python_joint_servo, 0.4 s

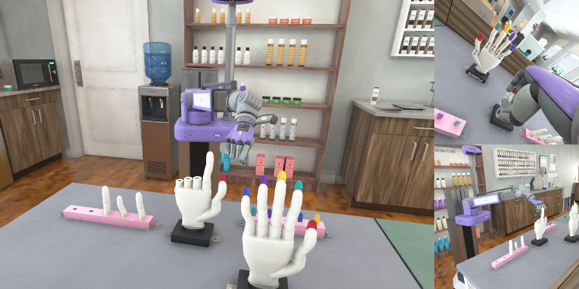R joints -19 98 124 -32 -58 43, 768 166 1010, 21 -6 -97, 93 -29 22, 4, tips 18 31 104, 18 63 105, 6 37 87, -9 32 78, -18 32 70. Torso joints 600. Base. Camera 1468 64 1317, -95 3 -32, 2 100 3
arm.servo_j([-0.331, 1.707, 0.124, -0.555, -1.015, 0.756])
arm.gripper.move(0.004)
arm.move_thumb(0.018, 0.031, 0.104)
arm.move_index(0.018, 0.063, 0.105)
arm.move_middle(0.006, 0.037, 0.087)
arm.move_ring(-0.009, 0.032, 0.078)
arm.move_little(-0.018, 0.032, 0.070)
torso.move(0.600)
base.move(0.000, 0.000, 0.000)

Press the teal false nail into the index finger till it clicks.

arm.servo_j([-0.424, 1.532, 0.102, -0.792, -0.872, 1.036])
arm.gripper.move(0.000)
arm.move_thumb(0.018, 0.033, 0.102)
arm.move_index(0.019, 0.059, 0.103)
arm.move_middle(0.006, 0.036, 0.085)
arm.move_ring(-0.009, 0.031, 0.076)
arm.move_little(-0.017, 0.032, 0.069)
